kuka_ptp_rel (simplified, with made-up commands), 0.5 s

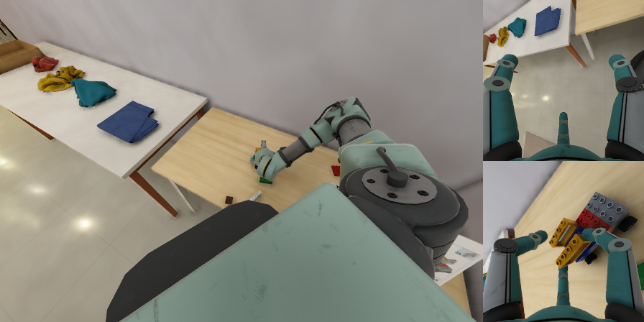R joints 62 54 -120 113 30 -99 -19, 459 -394 103, 65 -43 -63, -53 33 -78, 64, tips 0 -37 146, 36 20 147, -36 20 147. L joints -30 68 74 122 -109 105 -142, 347 465 495, 66 -35 -66, -56 -82 -12, 142, tips 0 82 147, 71 -41 147, -71 -41 147. Torso joints 471. Base. Head -32 55. Camera 85 -37 756, 49 -30 -82, -53 -85 0

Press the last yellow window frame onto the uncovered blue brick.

R: PTP_REL {A1 2.32, A2 0.43, A3 -1.97, A4 -0.84, A5 0.31, A6 6.30, A7 -1.95}
R: GRIP(49.1)
L: PTP_REL {A1 -0.02, A2 -0.06, A3 -0.05, A4 0.01, A5 -0.01, A6 -0.05, A7 -0.03}
